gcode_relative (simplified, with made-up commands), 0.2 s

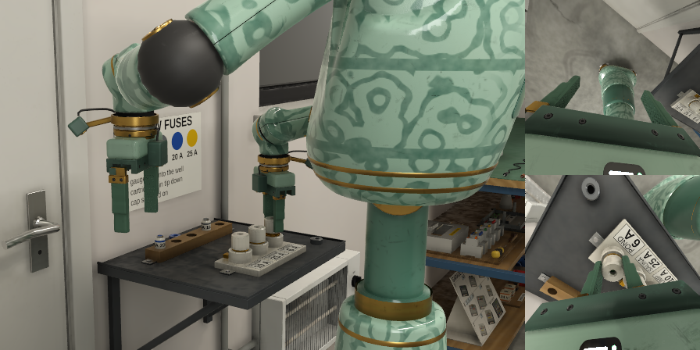R 262 -339 960, -1 -1 -100, -61 79 0, 34. L 385 143 1096, 0 0 -100, 0 -100 0, 110. Base. Camera -5 1125 1369, 19 -96 -20, -98 -20 1

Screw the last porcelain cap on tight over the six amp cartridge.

T1 G91 G1 X0.0 Y0.1 Z-0.2 A0.4 B0.1 C-26.0 S24.4
